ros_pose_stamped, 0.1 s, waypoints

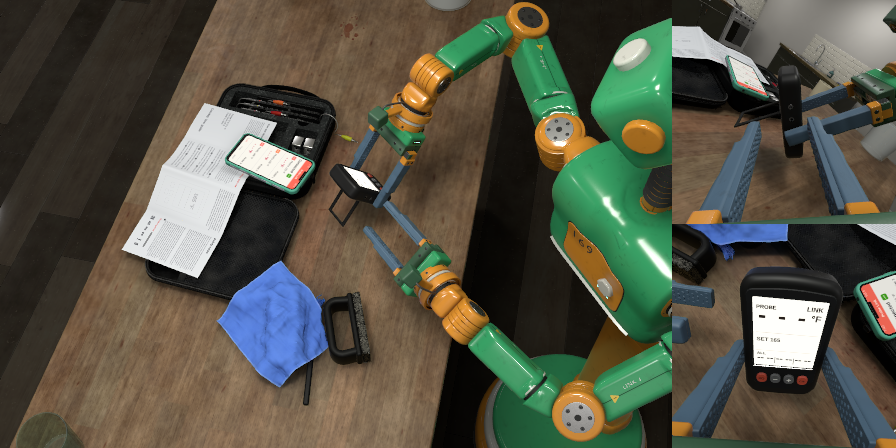R 340 -336 991, 58 8 -81, 13 -99 0, 69. L 358 -249 1010, 10 -99 -7, -77 -12 62, 44. Camera 672 398 2124, -19 -51 -84, -90 44 -7
right_pose: {position: {x: 0.3399, y: -0.3360, z: 0.9914}, orientation: {x: -0.950, y: -0.063, z: -0.305, w: 0.022}}
right_gripper: {position: 0.0693}
left_pose: {position: {x: 0.3575, y: -0.2492, z: 1.0104}, orientation: {x: 0.674, y: -0.283, z: 0.326, w: 0.600}}
left_gripper: {position: 0.0440}

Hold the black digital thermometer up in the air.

right_pose: {position: {x: 0.3391, y: -0.3378, z: 0.9904}, orientation: {x: -0.951, y: -0.065, z: -0.303, w: 0.024}}
right_gripper: {position: 0.0592}
left_pose: {position: {x: 0.3594, y: -0.2499, z: 1.0084}, orientation: {x: 0.676, y: -0.286, z: 0.329, w: 0.594}}
left_gripper: {position: 0.0410}
